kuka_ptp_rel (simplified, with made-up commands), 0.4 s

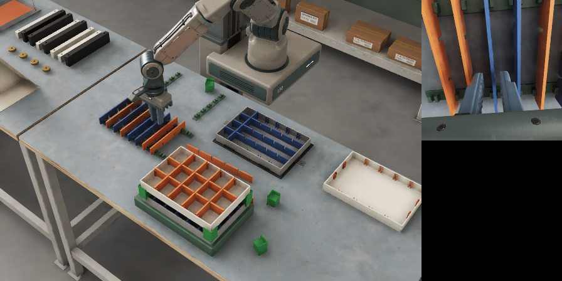R joints 73 41 -39 106 36 47 -42, -44 -488 51, 1 0 -100, -100 -1 -1, 20. Torso joints 529. Base. Camera 1010 -1481 1345, -46 55 -70, 77 63 0

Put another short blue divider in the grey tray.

PTP_REL {A1 1.26, A2 2.17, A3 1.96, A4 0.35, A5 1.85, A6 -2.58, A7 -1.31}
